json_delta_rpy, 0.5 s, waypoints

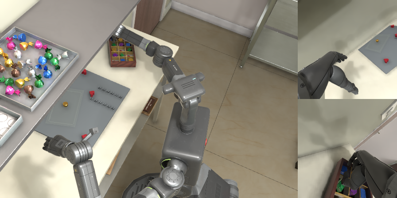R 573 -716 40, 4 -13 -99, 29 -95 14, 12, tips 18 27 107, 18 65 108, 7 43 67, -10 41 60, -22 40 54. L 495 238 267, 6 -17 -98, -94 33 -11, 96, tips 15 12 123, 21 -106 124, 4 -106 125, -13 -107 122, -28 -104 102. Base. Camera 157 868 1495, 5 -63 -77, -96 -24 13

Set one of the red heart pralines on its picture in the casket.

{"right": {"position": {"x": 0.0, "y": 0.0, "z": 0.1}, "grip": 0.16, "thumb": {"thumb_x": -1.0, "thumb_y": -1.5, "thumb_z": 0.2}, "index": {"index_x": 0.0, "index_y": 2.7, "index_z": 0.0}, "middle": {"middle_x": 0.0, "middle_y": -0.1, "middle_z": 5.6}, "ring": {"ring_x": 0.0, "ring_y": 0.4, "ring_z": 3.5}, "little": {"little_x": 0.3, "little_y": -1.1, "little_z": 4.5}}, "left": {"position": {"x": 0.1, "y": 0.1, "z": -0.1}, "rotation": {"roll": -0.1, "pitch": 0.0, "yaw": 0.0}}, "base": {"forward": 0.1, "left": 0.0, "turn_left": 0.0}}
